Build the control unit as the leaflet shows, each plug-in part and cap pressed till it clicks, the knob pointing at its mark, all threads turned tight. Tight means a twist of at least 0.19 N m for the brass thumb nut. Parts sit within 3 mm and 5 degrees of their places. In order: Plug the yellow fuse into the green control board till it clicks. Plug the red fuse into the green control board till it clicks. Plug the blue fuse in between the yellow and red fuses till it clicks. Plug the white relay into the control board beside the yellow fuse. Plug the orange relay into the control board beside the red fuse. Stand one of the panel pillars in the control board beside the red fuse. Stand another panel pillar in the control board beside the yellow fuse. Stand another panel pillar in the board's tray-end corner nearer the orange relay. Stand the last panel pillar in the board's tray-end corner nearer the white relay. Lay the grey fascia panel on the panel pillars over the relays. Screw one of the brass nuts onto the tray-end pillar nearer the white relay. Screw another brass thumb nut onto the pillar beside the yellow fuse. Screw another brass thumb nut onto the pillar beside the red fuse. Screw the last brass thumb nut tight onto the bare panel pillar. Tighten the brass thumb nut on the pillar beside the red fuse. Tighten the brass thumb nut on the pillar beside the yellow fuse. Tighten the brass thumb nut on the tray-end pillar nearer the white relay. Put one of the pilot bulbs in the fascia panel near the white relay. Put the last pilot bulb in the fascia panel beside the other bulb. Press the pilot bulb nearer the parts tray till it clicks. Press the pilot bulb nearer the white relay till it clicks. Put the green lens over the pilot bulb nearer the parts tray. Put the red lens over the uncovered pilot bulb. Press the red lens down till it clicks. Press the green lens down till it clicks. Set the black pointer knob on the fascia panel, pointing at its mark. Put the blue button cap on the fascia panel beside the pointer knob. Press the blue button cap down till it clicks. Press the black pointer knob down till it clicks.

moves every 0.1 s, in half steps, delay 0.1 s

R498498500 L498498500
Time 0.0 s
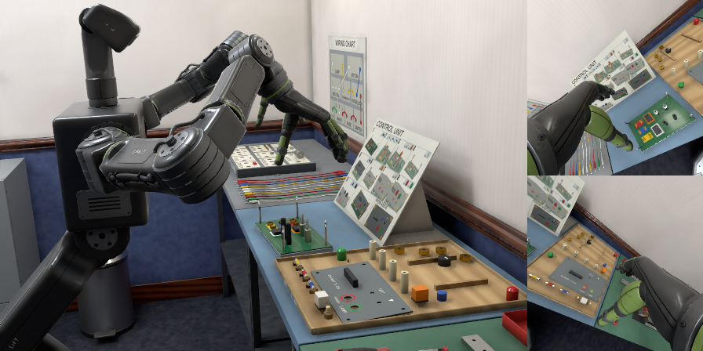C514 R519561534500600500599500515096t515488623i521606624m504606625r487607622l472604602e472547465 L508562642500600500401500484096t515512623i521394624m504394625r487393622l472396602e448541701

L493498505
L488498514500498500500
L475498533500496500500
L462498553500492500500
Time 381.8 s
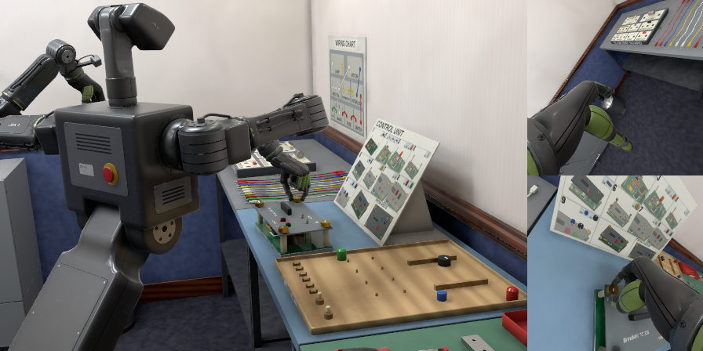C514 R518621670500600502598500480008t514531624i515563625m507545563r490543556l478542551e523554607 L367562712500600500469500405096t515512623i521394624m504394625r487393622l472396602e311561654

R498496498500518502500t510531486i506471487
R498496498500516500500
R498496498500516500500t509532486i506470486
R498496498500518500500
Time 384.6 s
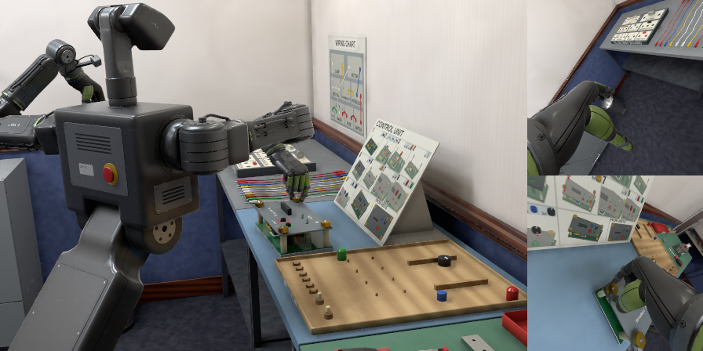C514 R517621670501600502575501433008t515531624i518564625m507545563r490543556l478542551e515559614 L367562712500600500469500405096t515512623i521394624m504394625r487393622l472396602e311561654

Rt511532485i504467484
Rt511534484i505466483
hold
R498496498502504502500t511534483i506468484e498492502
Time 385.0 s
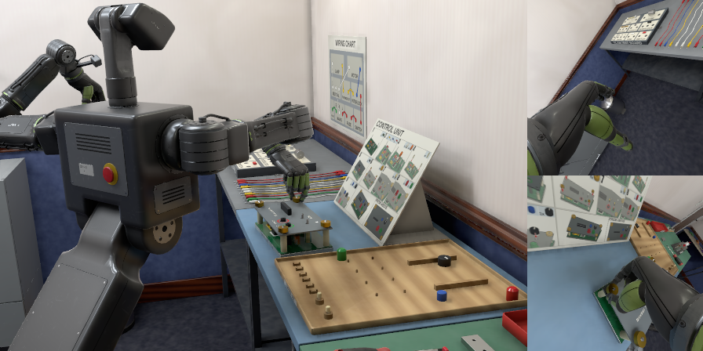C514 R518621670501600502574501433008t515531624i516563625m507545563r490543556l478542551e515560614 L367562712500600500469500405096t515512623i521394624m504394625r487393622l472396602e311561654

R498496498502508502500e495490505
R498496498500512500500t511533484i506469485
R498496498500514500500e488496510
R498496498500510500500
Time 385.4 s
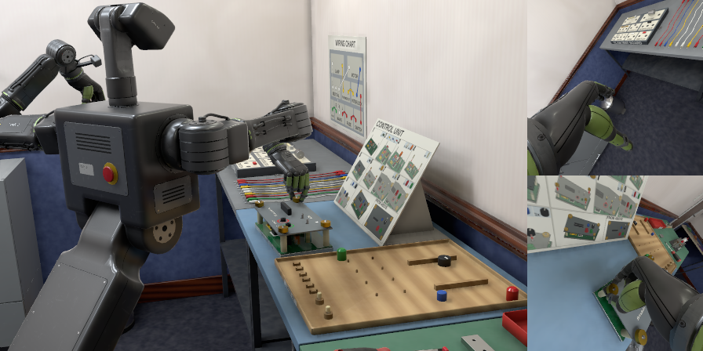C514 R518621670500600502570501429008t515531623i516564625m507545563r490543556l478542551e514558614 L367562712500600500469500405096t515512623i521394624m504394625r487393622l472396602e311561654

hold
hold
hold
R498496498502492500500
R498496498502484500500t510526490i504476490
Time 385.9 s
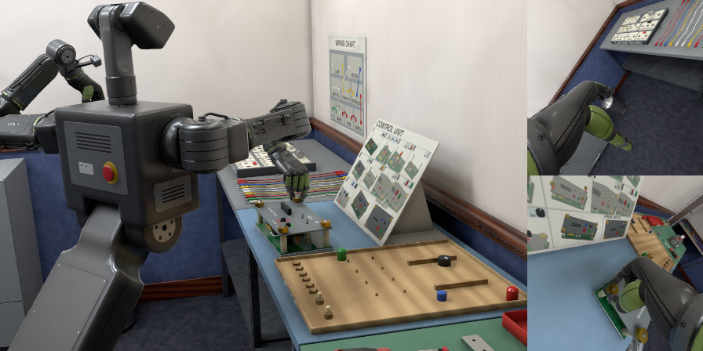C514 R518621670500600502568501427008t514531623i516564625m507545563r490543556l478542551e513558615 L367562712500600500469500405096t515512623i521394624m504394625r487393622l472396602e311560653

Rt503509498i501491498
R500496498500496500500t499499500i499501500
Rt498497500i497503500
Rt499495500i498504500
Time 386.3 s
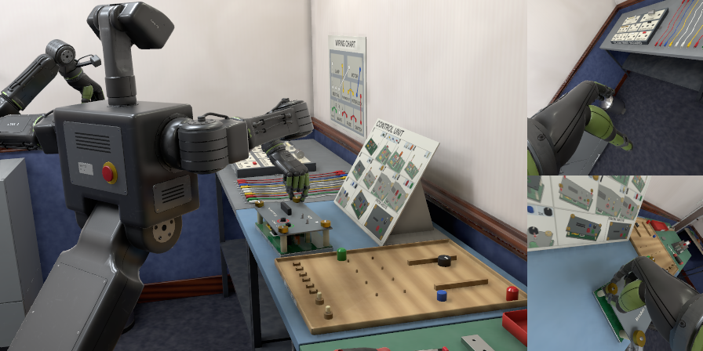C514 R517621670500600502574501433010t515530624i518565626m507545563r490543556l478542551e515557614 L367562712500600500469500405096t515512623i521394624m504394625r487393622l472396602e311560654

Rt500491500i498507500m500499505r500498504l501498503
Ri498507499m500499506r500499504l500499503
Rt500496501i499503500m499500506r500498507l501498505
Rt501499501m499500506r500500504l500499503
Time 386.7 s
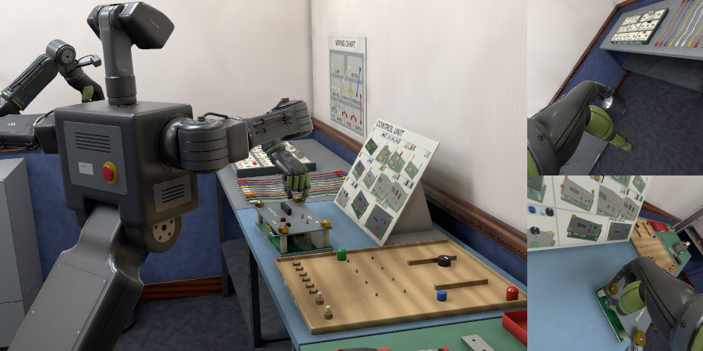C514 R517621670500600502574501433020t514523624i515572625m507544566r490541559l478541553e515557614 L367562712500600499469499405096t515512623i521394624m504394625r487393622l472396602e311560654

Ri500498500m500500505r500500504
R500498498m500499504r500500502l500500502
Ri500499500m500500502r500500502
Rm500500502r500500502
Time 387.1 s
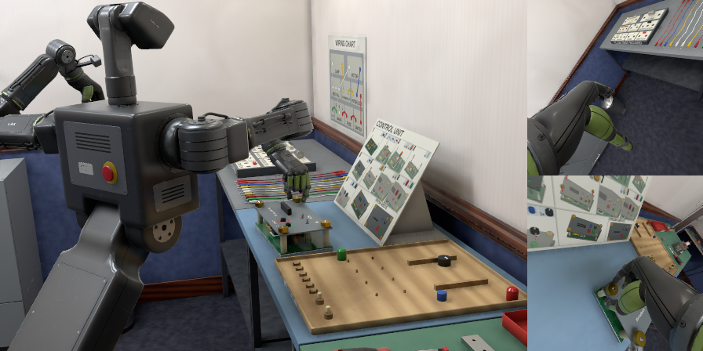C514 R517621670500600502574501433021t515521625i515572625m506543573r490541564l478540557e515557614 L367562712500600500469500405096t515512623i521394624m504394625r487393622l472396602e311560654

Rm500500501l501500502
Rr500499501
Rr500499501
Rl500499501
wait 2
R500484498
R499470496
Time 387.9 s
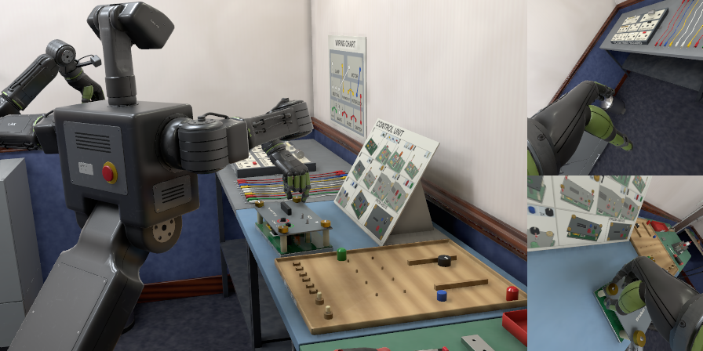C514 R517621670500600502574501433021t515521625i515572626m506543574r490540566l478539560e515557614 L367562712500600500469500405096t515512623i521394624m504394625r487393622l472396602e311560654

R495458495500490500500e505468493
R491454495500480500500e505452491
R487464494500470500500e506450489
R483480491500466500500e508464489
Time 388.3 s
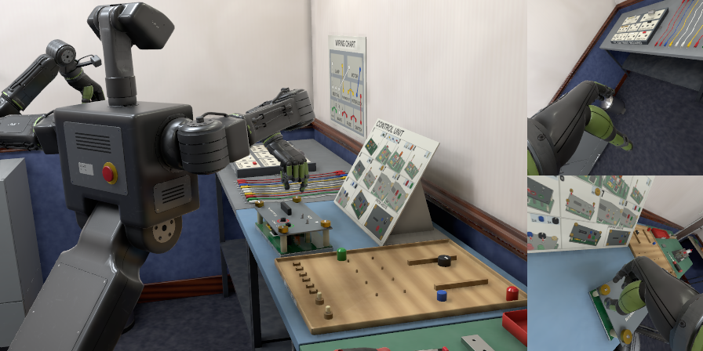C514 R516612670500600503580501440021t515521625i515572626m506543574r490540566l478539560e516551613 L367562712500600499469499405096t515512623i521394624m504394625r487393622l472396602e311560654

R481492491500464500500
R481494493500462500500
R483496491500462500500
R481498491500462500500
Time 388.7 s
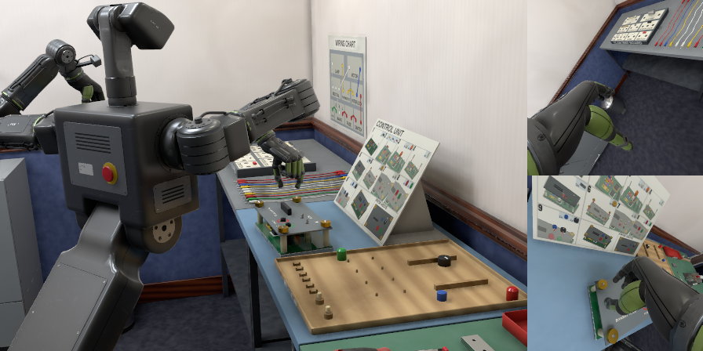C514 R512611669500600502594501465021t515521625i515572626m506543574r490540566l478539560e518545610 L367562712500600500469500405096t515512623i521394624m504394625r487393622l472396602e311560654

R481498491500462500500
R481498493500462500500
R483498493500462500500e508482487
R481498491500462500500e510490487
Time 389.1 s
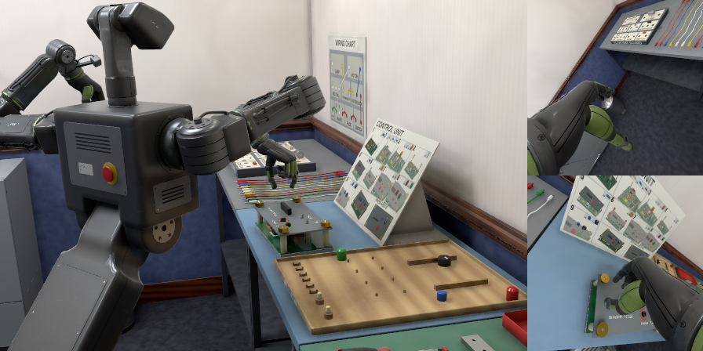C514 R507611667500600502600500493021t515521625i515572626m506543574r490540566l478539560e522543606 L367562712500600500469500405096t515512623i521394624m504394625r487393622l472396602e311560654

R481498491500462500500e517502484
R483498491500464500500
R483498493500464500500
R481498493500462500500
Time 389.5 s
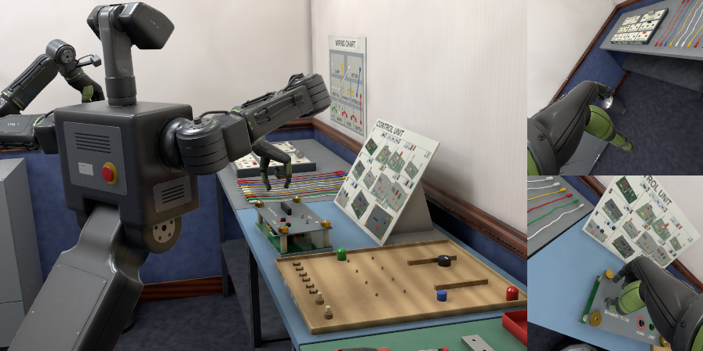C514 R503610666500600502598499521021t515521625i515572626m506543574r490540566l478539560e525541603 L367562712500600500469500405096t515512623i521394624m504394625r487393622l472396602e311560654

R481498493500462500500
R481498491500462502500
R481500491500462502500
R483500493500462500500e511492483
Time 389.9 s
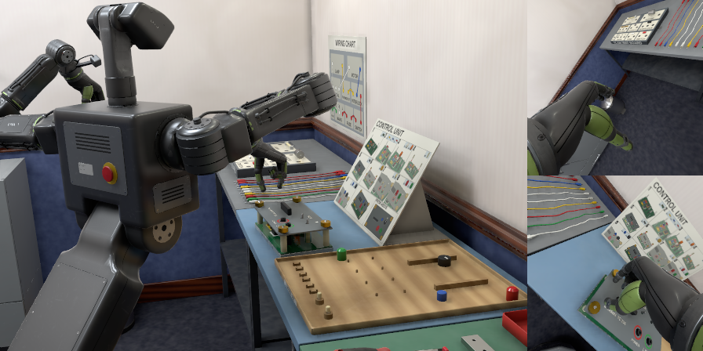C514 R499610665500600502588499548021t515521625i515572626m506543574r490540566l478539560e528540599 L367562712500600499469500405096t515512623i521394624m504394625r487393622l472396602e311560654

R483498493500462500500e509488483
R481498493500462500500
R481500493500464500500
R481504491500464500500
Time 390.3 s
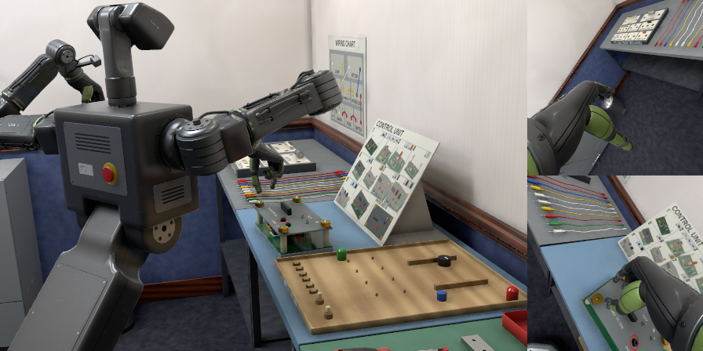C514 R495611664500600502570499571021t515521625i515572626m506543574r490540566l478539560e530539595 L367562712500600499469500405096t515512623i521394624m504394625r487393622l472396602e311561654

R481512491500462500500
R483520493500464502500
R489526494500476502500
R497526495500490500500
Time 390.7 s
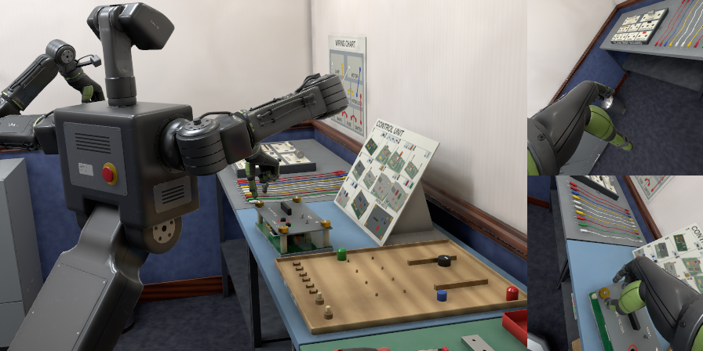C514 R491614663500600501549499587021t515521625i515572626m506543574r490540566l478539560e533541591 L367562712500600500469500405096t515512623i521394624m504394625r487393622l472396602e311561654

R500516498
R500504498
hold
hold
R500506498
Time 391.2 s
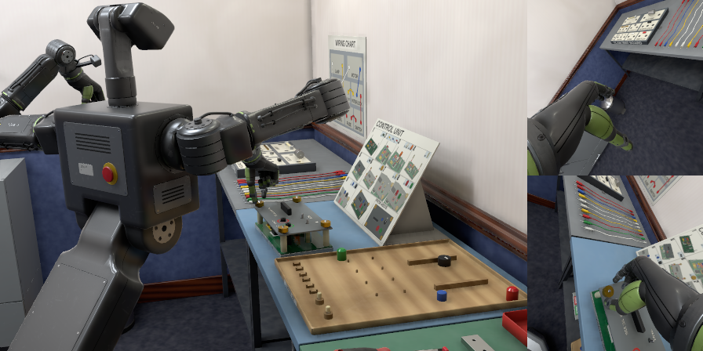C514 R490617663500600501547499588021t515521625i515572626m506543574r490540566l478539560e534543591 L367562712500600500469500405096t515512623i521394624m504394625r487393622l472396602e311561654

R498514498502498502500
R498516498e502506500
R499514496
hold
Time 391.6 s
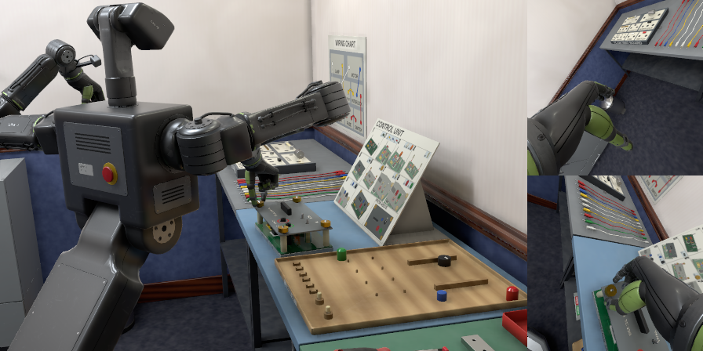C514 R490620662499600502547499588021t515521625i515572626m506543574r490540566l478539560e534545591 L367562712500600500469500405096t515512623i521394624m504394625r487393622l472396602e311561654

R500502498500498500500
hold
Rt500506500i501489500
hold
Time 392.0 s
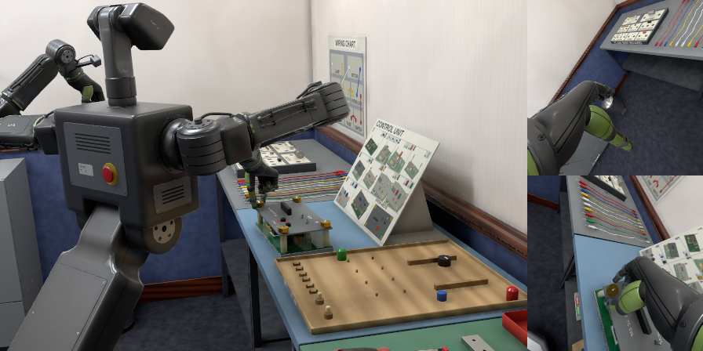C514 R490621662499600502546499589021t515521625i515572626m506543574r490540566l478539560e534545592 L367562712500600500469500405096t515512623i521394624m504394625r487393622l472396602e311561654

Rt500506500i500494500
Rt500506499
Rt500502499i500496499
Rt500507498i501489497m500500499r500500499l501500499
Rt501513497i503483495m500500497r500500497l501500497
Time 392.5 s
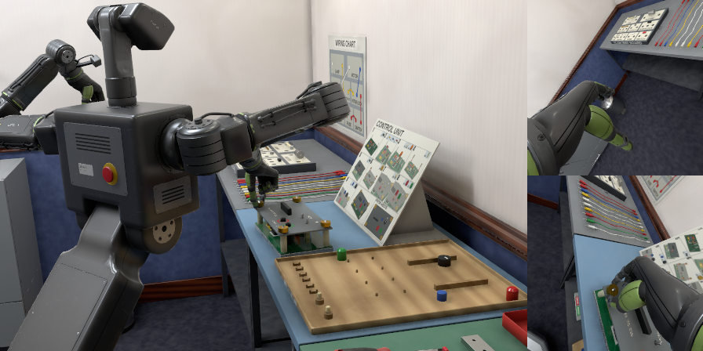C514 R490621663499600502546499589012t515528625i515566626m506543574r490540566l478539560e534546592 L367562712500600500469500405096t515512623i521394624m504394625r487393622l472396602e311561654

Rt501517495i503479493
R501498496500508500500m500500497r500500497l501500497
R501498496500520500500t501517495m500500497r500500497l501501497
R501498496500528500500i503481494m500500497
R501496496500532500500m500500497r500500497l500500498
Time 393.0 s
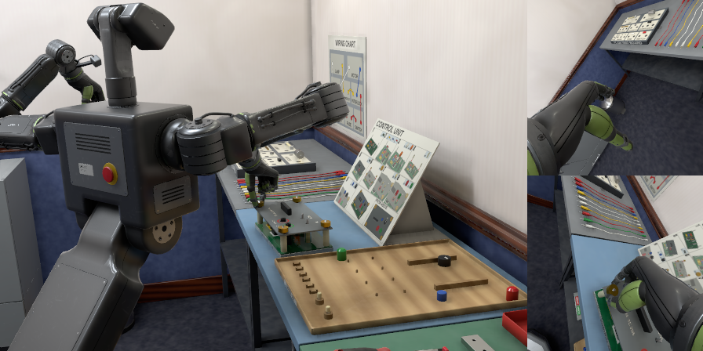C514 R490621663499600502552499586010t515529624i515563626m507544570r490540562l479539556e533546593 L367562712500600499469500405096t515512623i521394624m504394625r487393622l472396602e311561654

R501496496500532500500m500500497r500500497l500500498
R501498496500532500500e482496524
R501496496500524500500t504516495m500500497r500501497l500501498
R501496496500512500500
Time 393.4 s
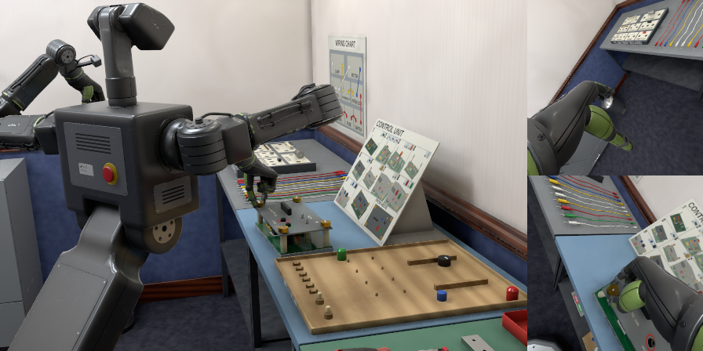C514 R490621663498600502570500572009t512529624i515563626m507544567r490540559l479540553e530547598 L367562712500600499469499405096t515512623i521394624m504394625r487393622l472396602e311561654

Rt506516495m500500497
hold
Rt507517495m500501498r500501499l500501499
R499496496500504500500t507524492i504475490
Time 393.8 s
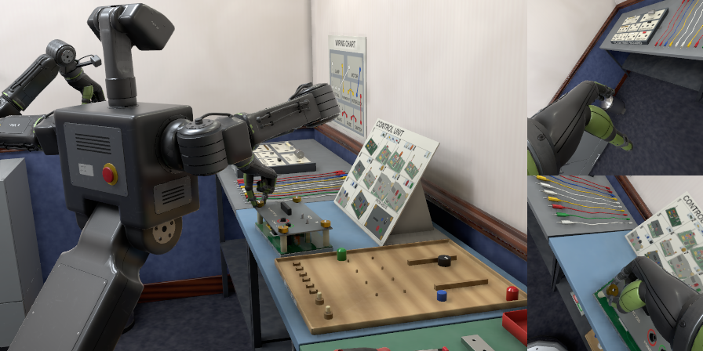C514 R490621663498600502574500568009t512529624i515562626m507544564r490541557l479540552e529547599 L367562712500600500469500405096t515512623i521394624m504394625r487393622l472396602e311561654

R499496496500510500500t507526491i505473489r499502499
R499496496500516500500t507526490i505473488l500501500
R499496496500516500500
R499496496500516500500t508525491i505474489
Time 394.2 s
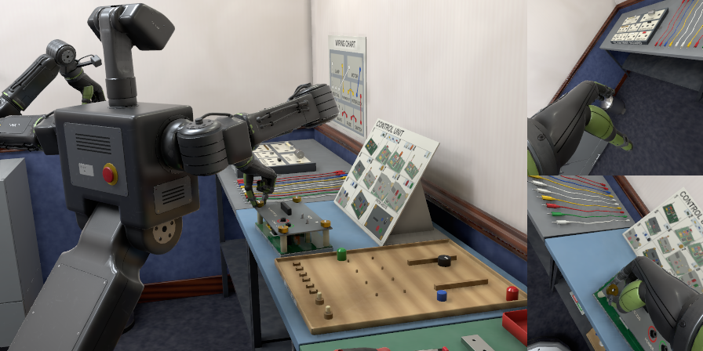C514 R490621663499600502578500563009t513530624i515562626m507545562r490542556l478541551e528547600 L367562712500600500469500405096t515512623i521394624m504394625r487393622l472396602e311561654

R499496496500518500500
R499496496500518500500
R499496496500516500500t507523492i504476490
R499496496500516500500t507522493i504477491
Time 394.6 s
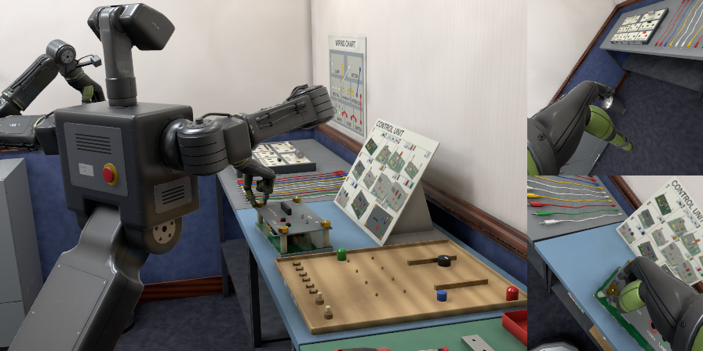C514 R490621663499600502585500553009t513530624i515562626m507545562r490543556l478542551e526548602 L367562712500600499469499405096t515512623i521394624m504394625r487393622l472396602e311561654

R499496496500518502500t507521493i504478492
R498496498500518502500i504479492
R498496498500516500500t508520493
R498496498500512500500t508519494i503480492
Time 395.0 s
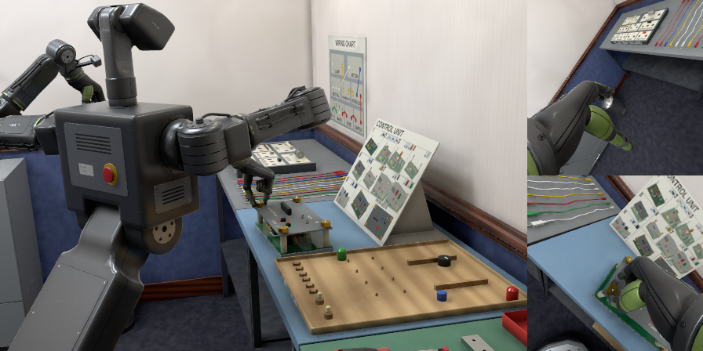C514 R490621663499600502591500542009t513529624i516562626m507545562r490543556l478542551e525549604 L367562712500600500469500405096t515512623i521394624m504394625r487393622l472396602e311561654

R498496498500508500500
Rt509521493i503478491
Rt509523492i503476490
Rt510525491i504475489
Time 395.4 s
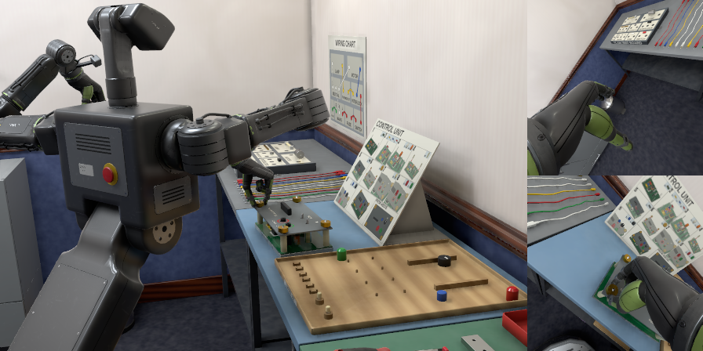C514 R490621663499600502593500537009t513530624i516562625m507545562r490543556l478542551e524550605 L367562712500600499469500405096t515512623i521394624m504394625r487393622l472396602e311561654

R498496498500504500500i505474489
R498496498500510500500t509526490
R496496497500514500500
R498496498500516502500
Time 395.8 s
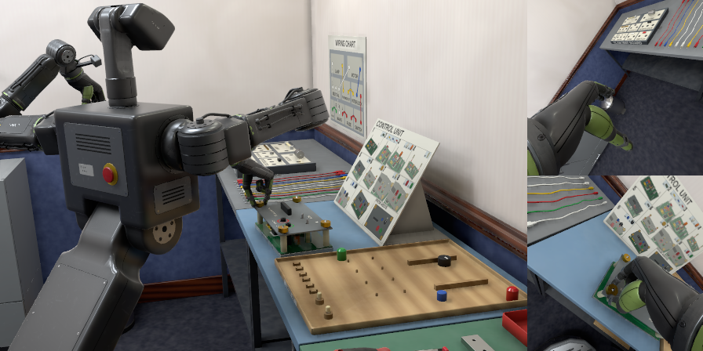C514 R490621662499600502594500534009t513529624i516562625m507545562r490543556l478542551e523550606 L367562712500600500469500405096t515512623i521394624m504394625r487393622l472396602e311561654

R498496498502518502500e488496510
R498496498502518500500
R498496498500516500500
R498496498500516500500t511525491i503475490
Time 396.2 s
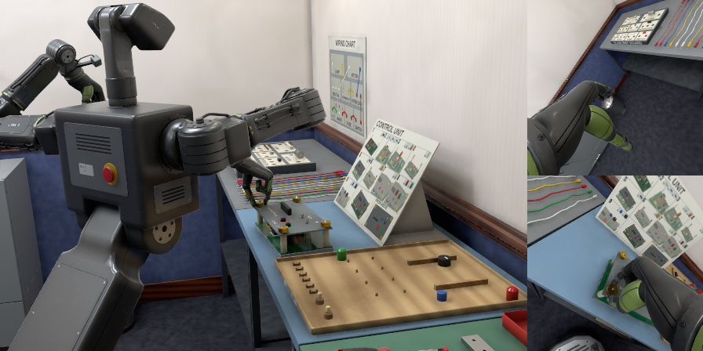C514 R490621662499600503598500522009t513530624i517562625m507545562r490543556l478542551e522550608 L367562712500600500469500405096t515512623i521394624m504394625r487393622l472396602e311561654

R498496498500518500500
R498496498500518500500t512524491
R498496500500518502500
R498496500500518502500t512522492i501477490
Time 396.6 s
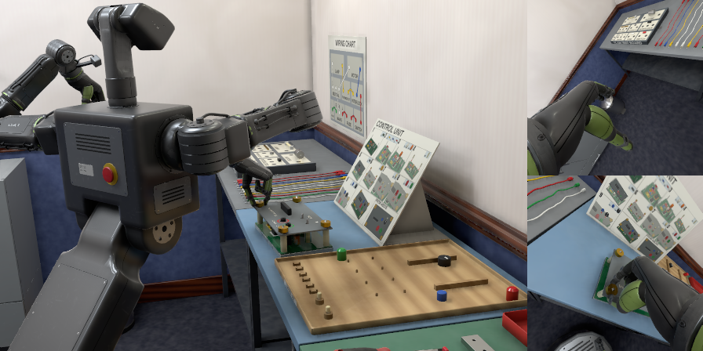C514 R490621662499600502599500510008t512530624i518562626m507545562r490543556l478542551e520551610 L367562712500600500469500405096t515512623i521394624m504394625r487393622l472396602e311561654

R498496498500514500500i501477491
R498496498t513521492i501478491
Ri503478492
hold
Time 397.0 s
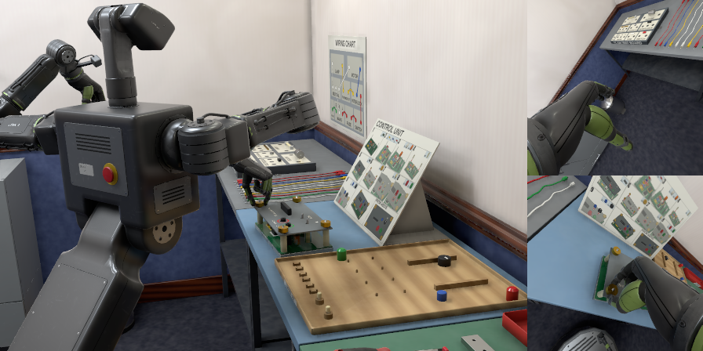C514 R491621662499600502600501501009t514530624i516562626m507545562r490543556l478542551e519552611 L367562712500600499469499405096t515512623i521394624m504394625r487393622l472396602e311561654

Rt511524491i504477491
R498496498502504500500i504476490
R498496500502510500500
R498496500500514502500
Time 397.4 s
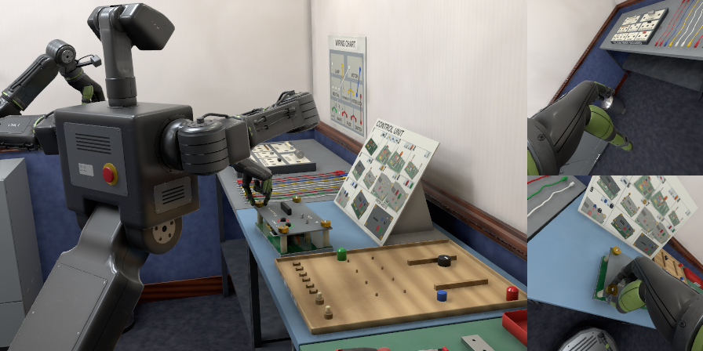C514 R490621662499600502600501501009t516530624i516563626m507545562r490543556l478542551e519552611 L367562712500600500469500405096t515512623i521394624m504394625r487393622l472396602e311561654

R498496500500516502500t509525491i501473488
R498496502502516500500i500472487
R498496502502516500500t510526490
R498496500500516500500i502473488
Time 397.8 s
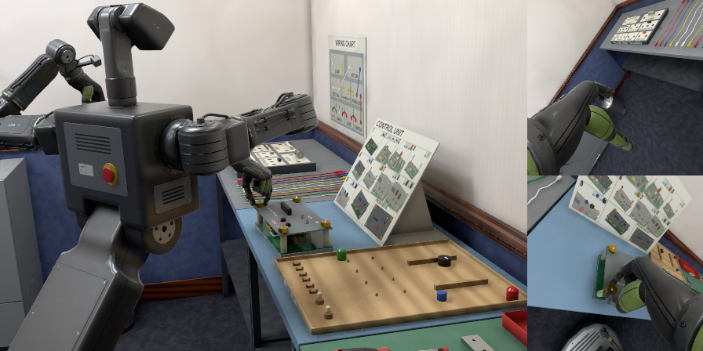C514 R490621662499600502600501491009t516530624i519562626m507545562r490543556l478542551e517553612 L367562712500600500469500405096t515512623i521394624m504394625r487393622l472396602e311561654

R498496500500516500500e486492510
R498496500502512502500t512525491i502474489
Ri505476490
hold
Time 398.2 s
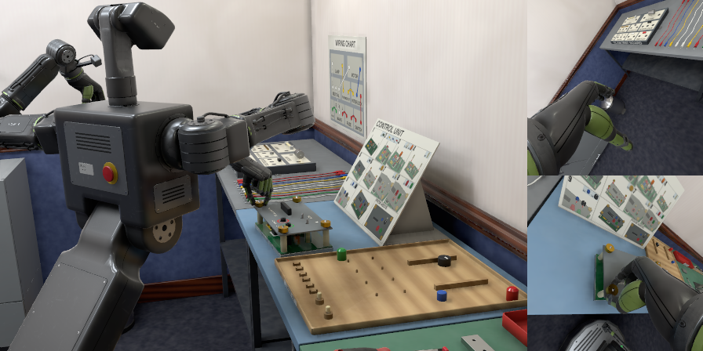C514 R491621663499600502598501480009t514529624i515563625m507545562r490543556l478542551e516553613 L367562712500600500469500405096t515512623i521394624m504394625r487393622l472396602e311560654

R498496500500502500500i501474489
Rt509524491i492472486
Rt511534483i497461476m500500501
R499496492500502500500t496523488i504476486
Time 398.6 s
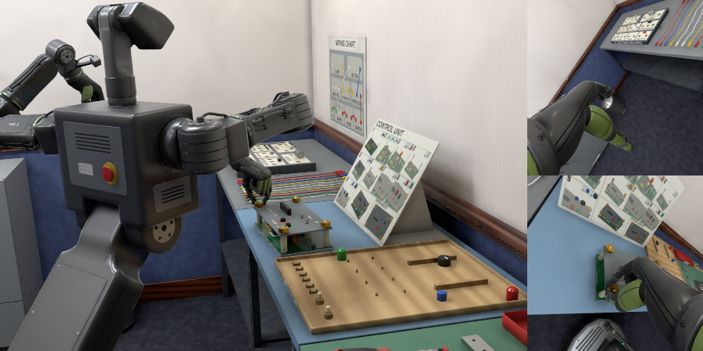C514 R490621663499600502598501479000t524541621i518553623m507545562r490543556l478542551e515553613 L366562712500600499469499405096t515512623i521394624m504394625r487393622l472396602e311560654

R499494494502508500500t491488506i498513505m500499509r500498507l501498506
R495496493500510500500t490480509e489496508
R497496493500512500500t490481508e491488505
R501500496500508500500t490486504
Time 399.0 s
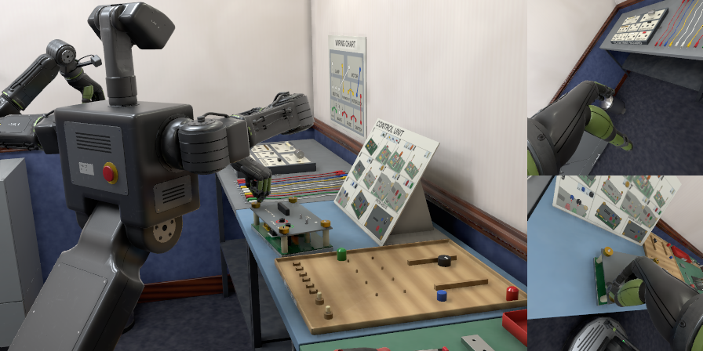C514 R490621663499600503597502475000t528549619i518546620m507544567r490541560l478541554e515553614 L367562712500600500469500405096t515512623i521394624m504394625r487393622l472396602e311560654

R502500498500504502500t493495501i499503501m499500502r500500502l500500502
Rt492498500m499500502
R501498496500500500500m500500502r500500502
Rt493499500m500500502r500500502l500499501
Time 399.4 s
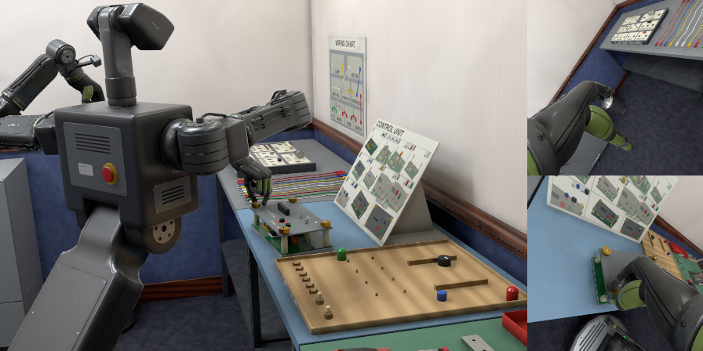C514 R490621663499600502596502471005t518533624i516561626m506543573r490541564l478540558e514552614 L367562712500600499469499405096t515512623i521394624m504394625r487393622l472396602e311561654

R501498496500500500500t493499500m500500501
R501498496t492499500
hold
Rl501500500
